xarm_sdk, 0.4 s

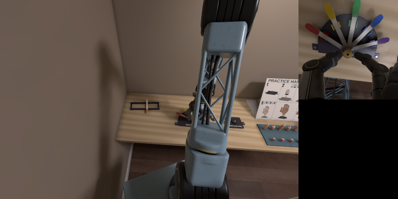R 453 -298 64, -1 0 -100, -28 -96 1, 30, tips 0 -28 176, 30 124 157, 0 26 178, -30 124 158. Camera 15 178 868, 64 -22 -74, -32 -95 0
arm.set_servo_cartesian([452.8, -297.7, 63.8, 179.6, 0.2, -16.1])
arm.set_gripper_position(169)
arm.move_thumb(0.0, -27.9, 175.9)
arm.move_index(30.3, 124.0, 157.4)
arm.move_middle(0.0, 25.6, 178.0)
arm.move_ring(-30.3, 123.7, 157.8)

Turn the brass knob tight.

arm.set_servo_cartesian([452.9, -297.6, 63.3, 180.2, 0.1, 38.0])
arm.set_gripper_position(168)
arm.move_thumb(0.0, -28.0, 175.8)
arm.move_index(30.3, 124.2, 157.1)
arm.move_middle(0.0, 25.3, 178.0)
arm.move_ring(-30.3, 124.4, 157.1)
